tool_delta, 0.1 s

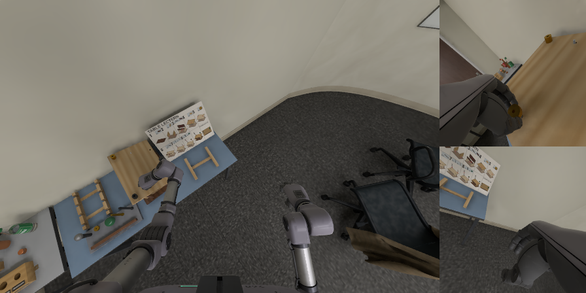R 305 720 54, 12 99 -6, -8 7 99, 40, tips 15 19 124, 23 74 125, 5 74 125, -11 40 66, -27 38 59. L -413 872 140, -21 96 -15, 92 25 30, 21, tips 15 -28 124, 22 -65 125, 5 -64 124, -12 -43 55, -28 -40 50. Base. Head 0 67. Camera 1074, 0 92 39, 100 0 0

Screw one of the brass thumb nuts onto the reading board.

R500500500500500500501t500500500i500500500m500500500r500500500l500500500 L500500505500500500485t504468488i498518493m500516493r500500500l500500500 B500500500 E501500
